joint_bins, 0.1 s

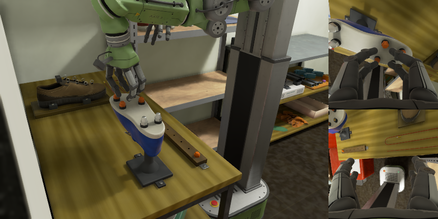R joints 15 -31 27 140 141 155 -151, 345 -164 268, 37 32 -87, 0 -94 -34, 126, tips 18 -74 147, 18 74 147, -18 74 147, -18 -74 147. L joints 2 36 36 28 132 137 -119, 621 201 217, -15 -7 -99, 42 -91 0, 24, tips 19 20 147, 18 -20 146, -18 -20 146, -18 20 146. Torso joints 823. Base. Camera 872 879 538, -43 -77 -47, -88 47 2

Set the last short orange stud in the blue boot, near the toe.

128 128 128 128 128 128 128 255 128 128 128 128 128 128 128 128 128 128 128 128 133 108 152 132 118 142 126 50 128 128 128 128 128 128 128 128 128 128 128 128 128 128 128 128
